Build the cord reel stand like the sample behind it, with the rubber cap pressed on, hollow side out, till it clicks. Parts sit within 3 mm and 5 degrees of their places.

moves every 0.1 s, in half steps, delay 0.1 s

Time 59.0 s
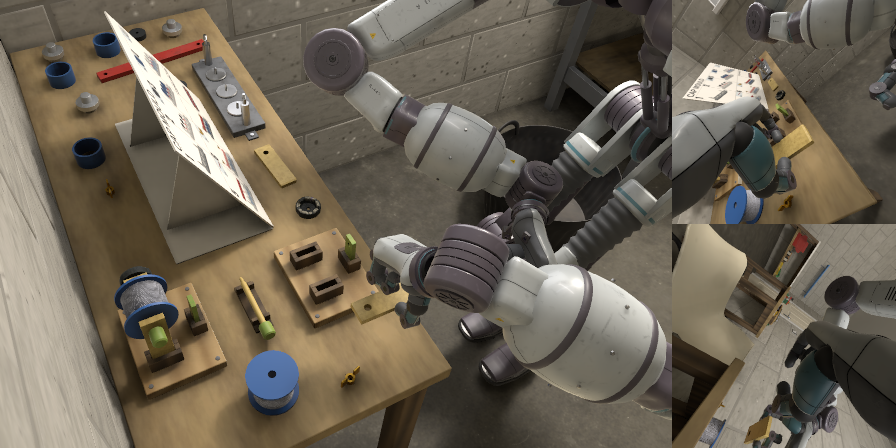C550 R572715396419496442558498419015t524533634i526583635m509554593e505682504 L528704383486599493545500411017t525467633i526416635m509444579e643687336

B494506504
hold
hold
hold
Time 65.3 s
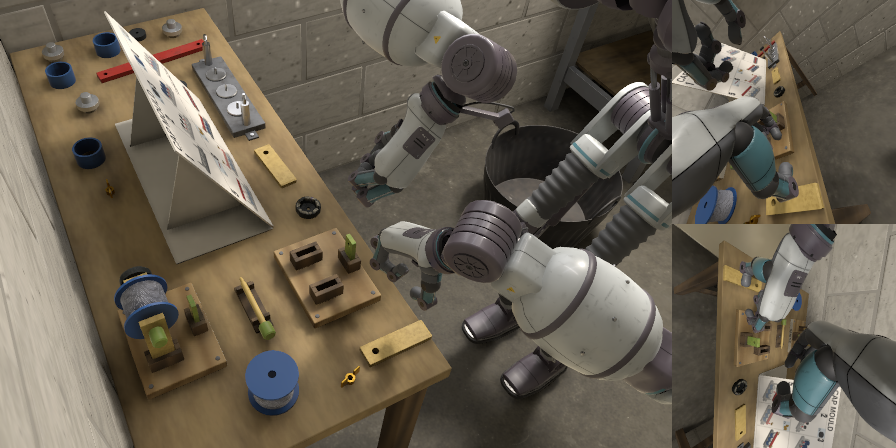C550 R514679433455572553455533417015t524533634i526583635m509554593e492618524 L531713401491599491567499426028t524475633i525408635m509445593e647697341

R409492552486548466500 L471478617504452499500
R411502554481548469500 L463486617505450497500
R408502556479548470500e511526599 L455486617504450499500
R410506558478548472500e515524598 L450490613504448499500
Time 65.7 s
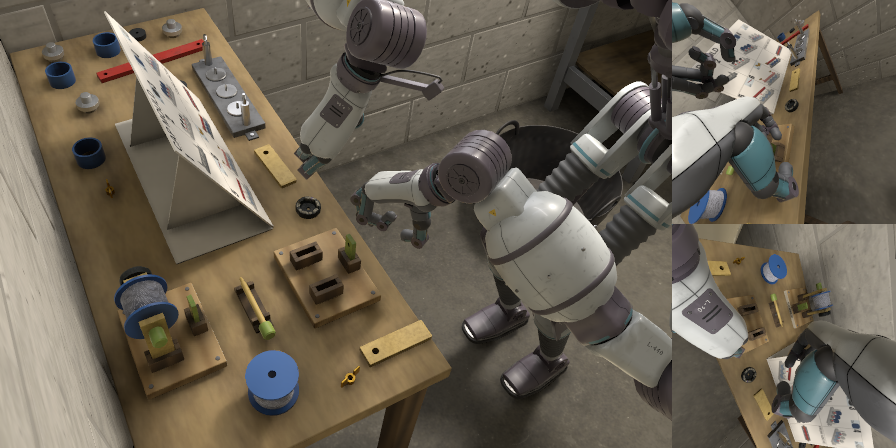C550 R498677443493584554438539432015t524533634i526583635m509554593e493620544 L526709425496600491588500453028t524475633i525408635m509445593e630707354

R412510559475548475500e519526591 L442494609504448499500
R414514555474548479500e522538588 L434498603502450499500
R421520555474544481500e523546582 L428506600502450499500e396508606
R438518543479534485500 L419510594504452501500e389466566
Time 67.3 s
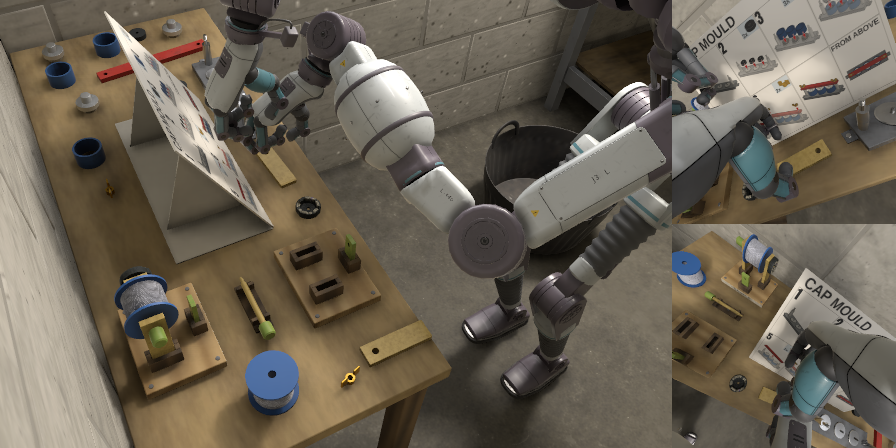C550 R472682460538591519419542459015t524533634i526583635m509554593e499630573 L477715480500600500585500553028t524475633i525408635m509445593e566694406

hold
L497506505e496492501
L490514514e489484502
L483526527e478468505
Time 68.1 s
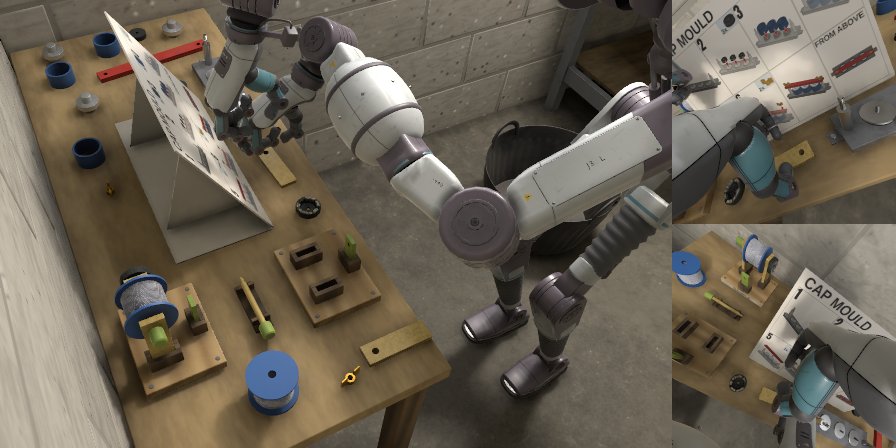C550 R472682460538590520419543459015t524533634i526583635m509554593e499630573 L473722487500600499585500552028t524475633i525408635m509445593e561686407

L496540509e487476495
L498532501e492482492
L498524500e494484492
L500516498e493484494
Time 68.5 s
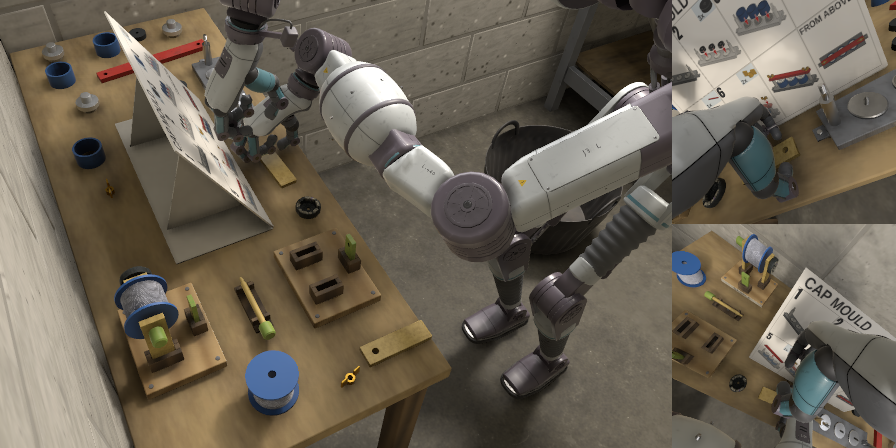C550 R472682460538591519419543459015t524533634i526583635m509554593e499630573 L471730490500600500585500552028t524475633i525408635m509445593e558681407

L500510500e493484494
Le497490497
hold
L502506500
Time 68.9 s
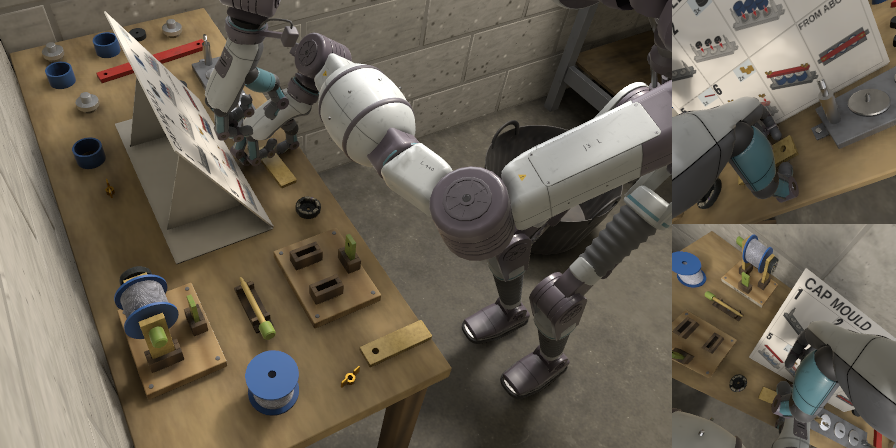C550 R472682460538591519419542459015t524533634i526583635m509554593e499630573 L471732490499600500585501553028t524475633i525409634m509445593e557678406

Lt500498500i500502500m500500499
Lt500495500i500505500m500501496
Lt501493499i501507499
Li501507499m500500496
Lt501495499i501505500m500500496
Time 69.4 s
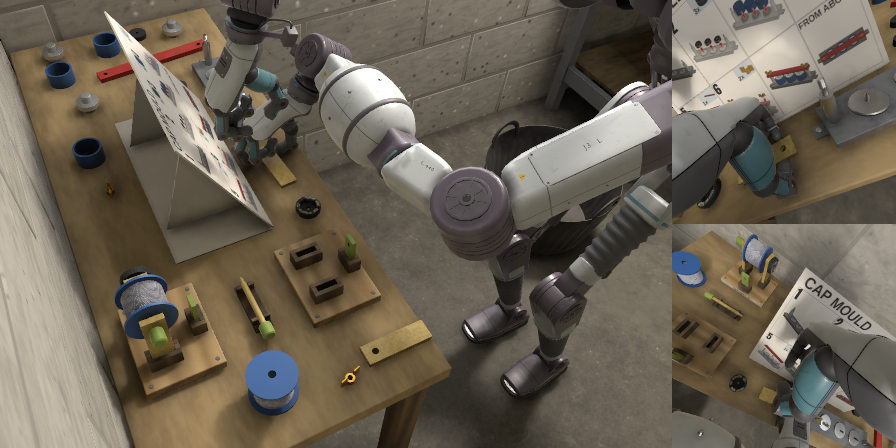C550 R472682460538591519419542459015t524533634i526583635m509554593e499630573 L471732490499600500585501552022t524471633i525413634m509446590e557678406

Lt500496499i500504500m500500496
Lt500495499i500504500m500500496
Lt500495499m500500496
Lt500494499i501505499m500500496
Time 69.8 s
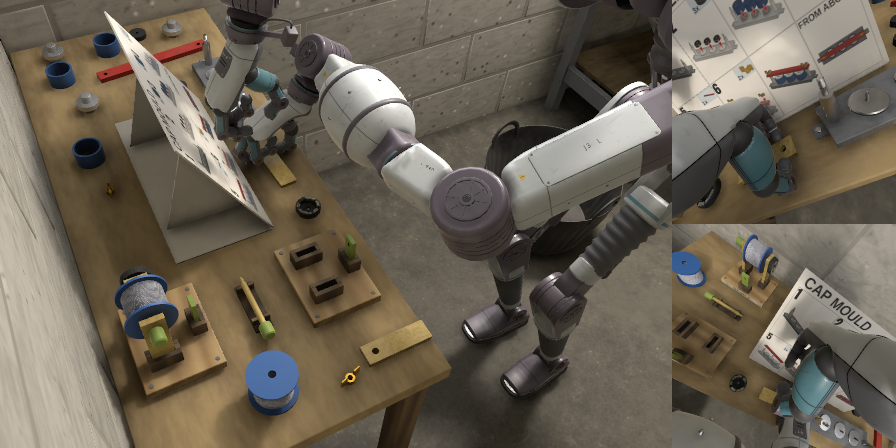C550 R472682460538591519419542459015t524533634i526583635m509554593e499630573 L471732490500600500585500552017t525468632i526416633m509446585e557678406

L502502500i501506499m500500496
L500498500m500499497
L500488500
L502476500
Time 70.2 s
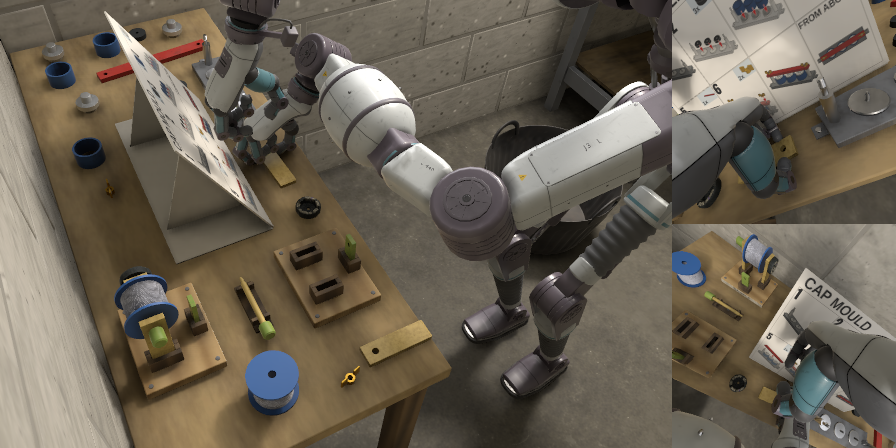C550 R472682460538591519419542459015t524533634i526583635m509554593e499630573 L471732490500600500585500552016t525468633i526416634m509446580e557678406

L510458492503500503500
L519446480509500506500e504478450
L536442455521498515500e528486404
L550444432534498523500e563510367
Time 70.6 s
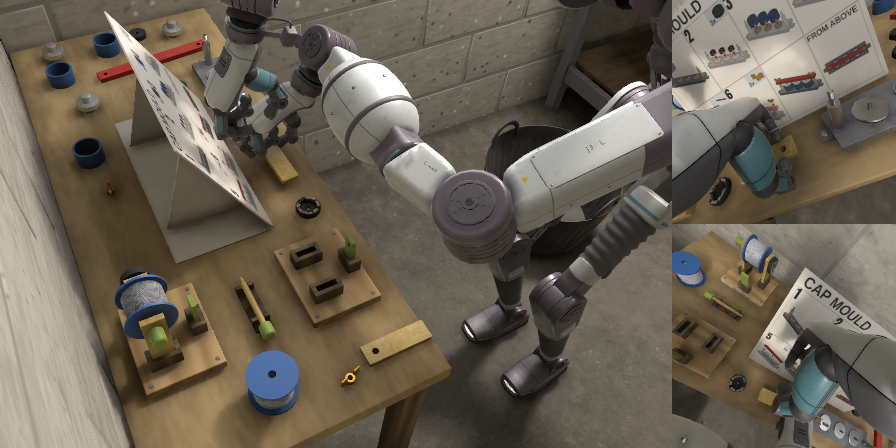C550 R472682460538591519419542459015t524533634i526583635m509554593e499630573 L473725488497600503585501552017t524468633i526416634m509445579e557675401

L550452411543500527500e599536347
L544456404549504528500e621546349
L534460401553504529500e638548359
L530460404553504529500e648544374
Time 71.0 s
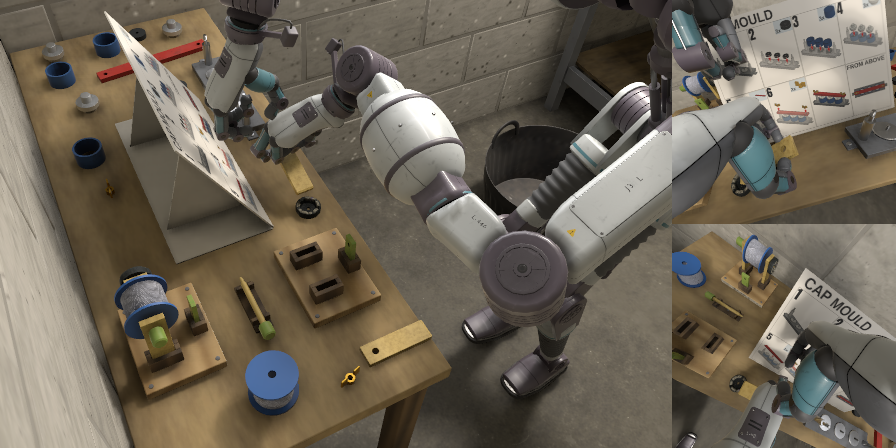C550 R472682460538591519419542459015t524533634i526583635m509554593e499630573 L481714474480594529585502553017t524468633i526416634m509445579e574680373

L527458406553504529500e652540391
L527458408552504531500e654536408
L525460407554504532500e652534426
L522460411554504532500e646530443
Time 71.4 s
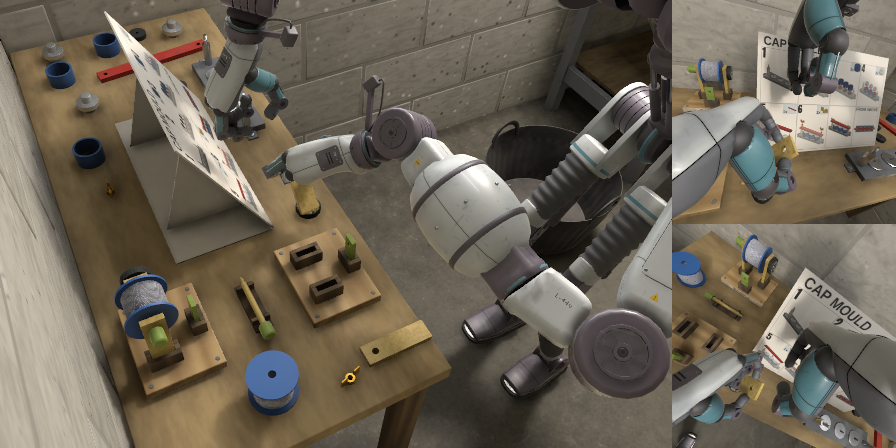C550 R472682460538591519419542459015t524533634i526583635m509554593e499631573 L486705456464572560586501551017t524468633i526416634m509445579e603688351

L522462411554504530500
L519462412554504530500
L517470407555504528500
L513482406553504527500
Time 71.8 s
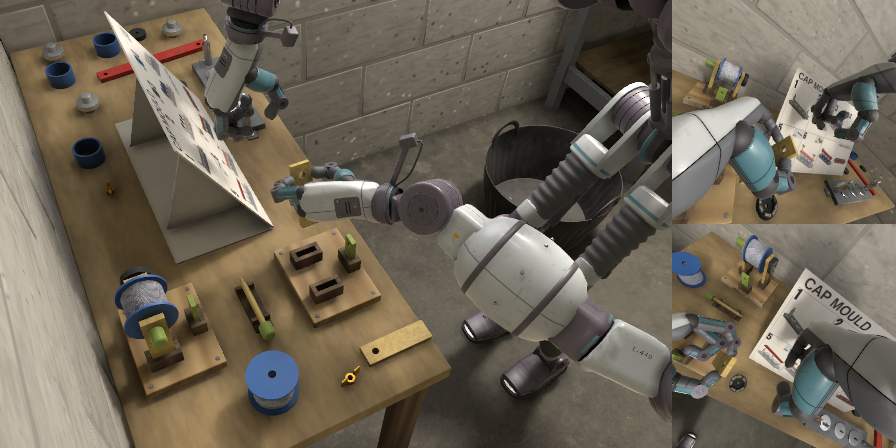C550 R472682460538591519419542459015t524533634i526583635m509554593e499630573 L490695439455537581587501549017t524468633i526416634m509445579e630693342

L508500417546504524500
L503516439535502517500
L500522467520502511500
L499520487
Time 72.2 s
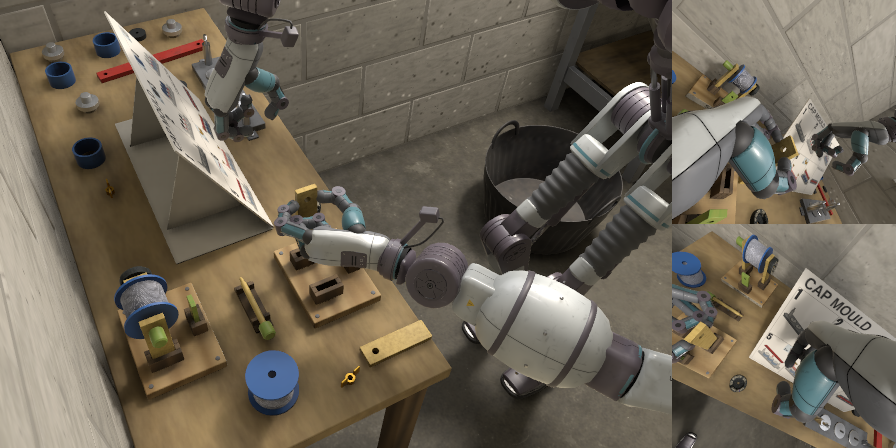C550 R472682460538591519419542459015t524533634i526583635m509554593e499630573 L492691425454506588589500546017t524468633i526416634m509445579e644697342

hold
L500504502
hold
L500502500
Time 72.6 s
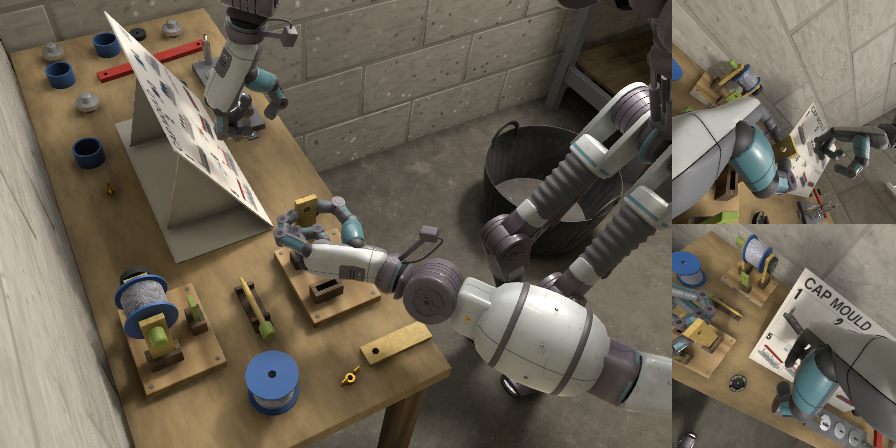C550 R472682460538591519419542459015t524533634i526583635m509554593e499630573 L492694422454500589589501546017t524468633i526416634m509445579e645699343

hold
hold
L500502500500498498500
L500504498
L502508499501498496500
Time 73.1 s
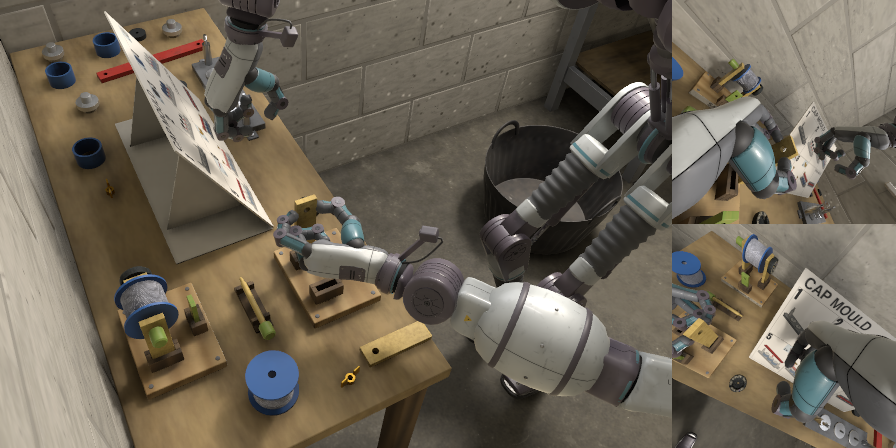C550 R472682460538591519419542459015t524533634i526583635m509554593e499630573 L492694422454500589589500546017t524468633i526416634m509445579e645700343

L501510496503498497500
L501512496
L500512498
L500512498
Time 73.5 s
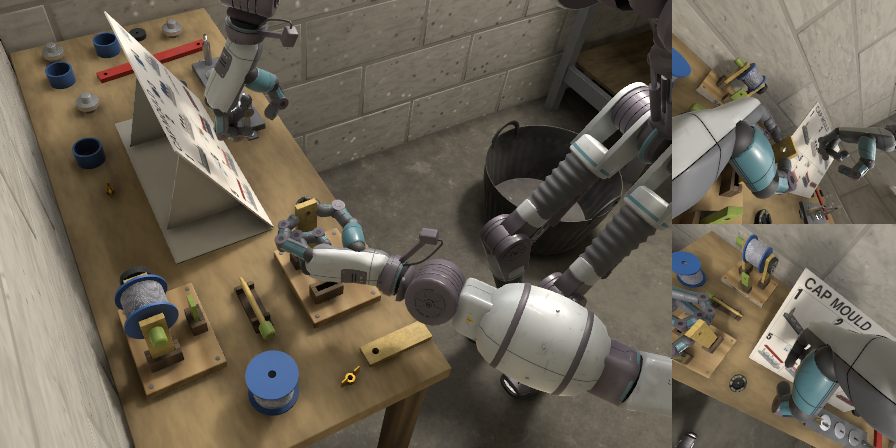C550 R472682460538591519419542459015t524533634i526583635m509554593e499630573 L492697421453499588588498547017t524468633i526416634m509445579e646701344

L500512500
L500508500
L500506500
hold
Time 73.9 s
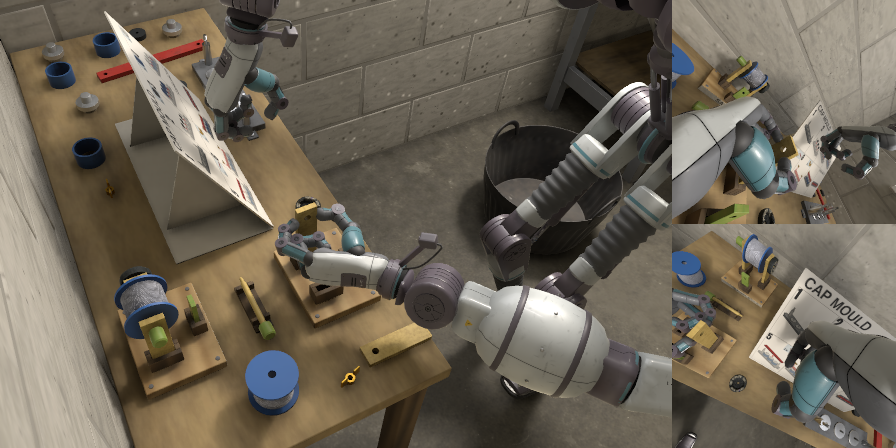C550 R472682460538591519419542459015t524533634i526583635m509554593e499630573 L492699421453499588588498547017t524468633i526416634m509445579e647702344

hold
hold
L500502500
L500508500
L500516502
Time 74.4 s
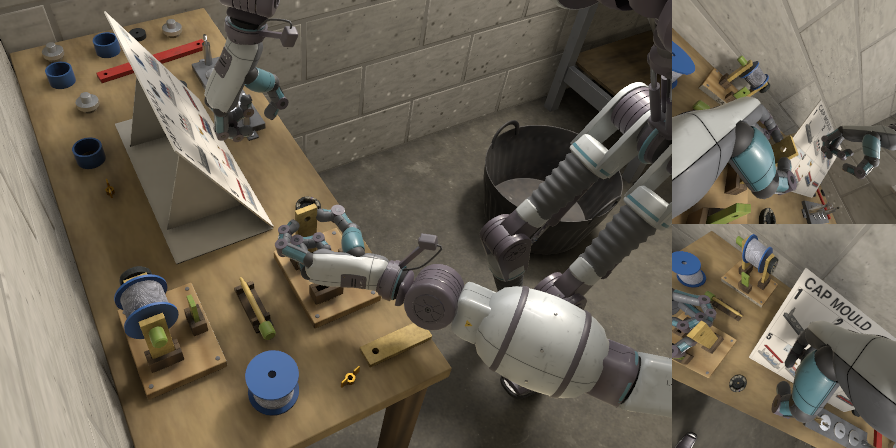C550 R472682460538591519419542459015t524533634i526583635m509554593e499630573 L492699421453499588588498547017t524468633i526416634m509445579e647702344

L500520502
L500520500
L500518500
L500512500
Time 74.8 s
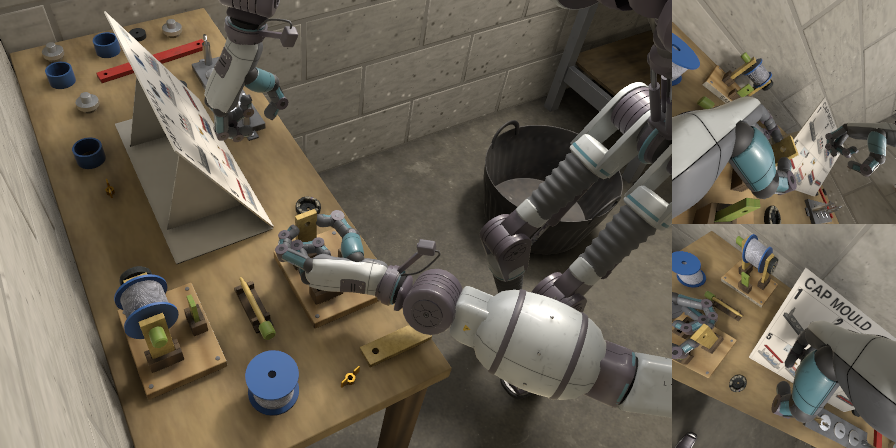C550 R472682460538591519419542459015t524533634i526583635m509554593e499630573 L492703421453499588588498547017t524468633i526416634m509445579e647703345

L500508500
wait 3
Lt500497499i500503499
Lt499500500i500501500
Lt500501500i500499500
Lt500501500
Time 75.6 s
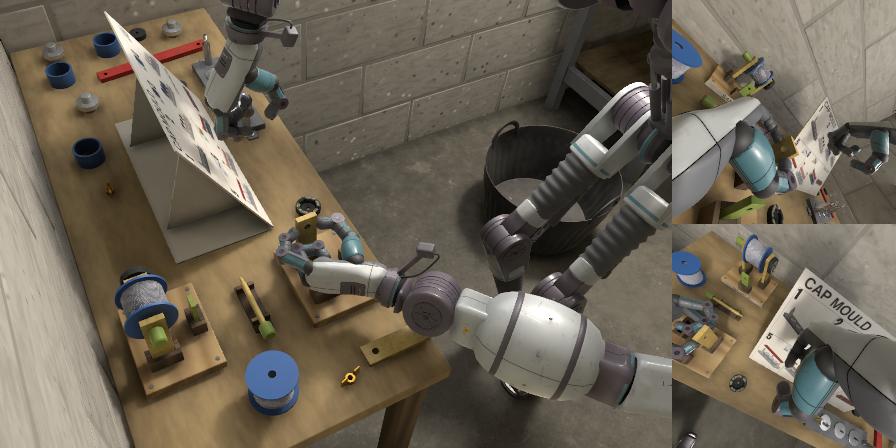C550 R472682460538591519419542459015t524533634i526583635m509554593e499630573 L492704421453500588588498547017t525468633i526416635m509445579e647704346

Lt500501500i500499500
Lt500502500i500499500
Lt500504500i500497500
Lt500504500
Lt500502500m500501503
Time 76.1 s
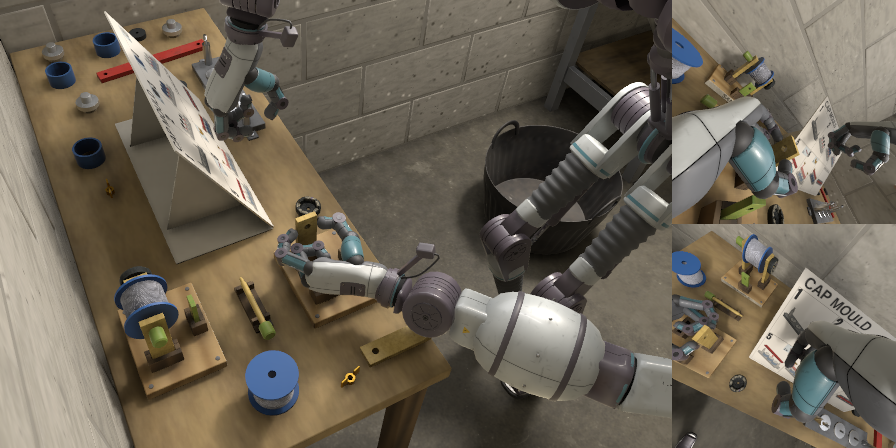C550 R472682460538591519419542459015t524533634i526583635m509554593e499630573 L492705421453500588588498547021t525471633i526414635m509445579e647704346

Lm500500507
L501500496i499499500m500502509
L504500491m500500508
L512500476498500500500t500502500i499497500m500500506
